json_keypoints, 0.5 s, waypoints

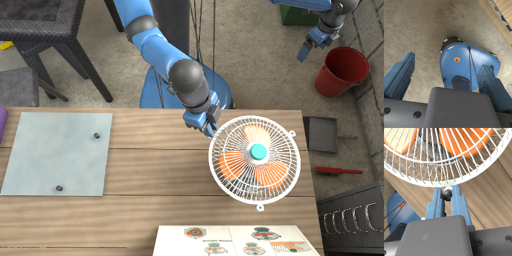R 572 -113 194, 26 23 -94, 65 -76 0, 14. L 388 359 102, 0 0 -100, 23 -97 0, 94. Base. Camera 826 -278 918, -35 15 -92, 36 93 2
{"right": {"points": [541.2, -140.4, 307.1, 561.3, -100.5, 194.4, 583.5, -126.2, 194.4]}, "left": {"points": [387.7, 359.3, 222.0, 401.2, 304.0, 102.0, 374.4, 414.9, 102.1]}, "base": [0.0, 0.0, 0.000]}

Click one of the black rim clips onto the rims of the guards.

{"right": {"points": [542.3, -139.5, 295.5, 566.9, -105.1, 182.8, 580.0, -120.2, 182.8]}, "left": {"points": [387.8, 359.7, 221.9, 401.2, 304.4, 101.9, 374.4, 415.2, 101.9]}}
